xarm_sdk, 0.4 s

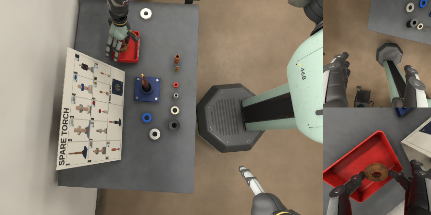R 709 -348 48, 16 22 -96, 59 76 27, 52, tips 0 -37 145, 23 82 144, 0 33 146, -23 81 144. L 339 276 345, 0 0 -100, 0 -100 0, 126, tips 0 76 145, 23 -74 147, 0 -74 147, -23 -74 147. Base. Camera 556 78 880, -1 -14 -99, -100 9 0
right.set_servo_cartesian([709.3, -348.2, 48.3, 164.5, -0.6, 142.1])
right.set_gripper_position(351)
right.move_thumb(0.0, -36.7, 145.0)
right.move_index(23.0, 81.9, 143.8)
right.move_middle(0.0, 33.0, 146.3)
right.move_ring(-23.0, 81.1, 143.9)
left.set_servo_cartesian([339.1, 275.5, 344.9, -180.0, 0.1, 0.0])
left.set_gripper_position(850)
left.move_thumb(0.0, 75.7, 144.9)
left.move_index(23.0, -74.1, 146.5)
left.move_middle(0.0, -74.1, 146.5)
left.move_ring(-23.0, -74.1, 146.5)
base.move(0.0, 0.0, 0.0)

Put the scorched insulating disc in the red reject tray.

right.set_servo_cartesian([708.7, -346.7, 34.6, 164.3, -0.5, 142.1])
right.set_gripper_position(360)
right.move_thumb(0.0, -37.7, 145.0)
right.move_index(23.0, 81.6, 144.0)
right.move_middle(0.0, 34.1, 146.3)
right.move_ring(-23.0, 80.8, 144.1)
left.set_servo_cartesian([339.0, 275.6, 345.0, -180.0, 0.1, 0.0])
base.move(0.1, 0.1, 0.0)
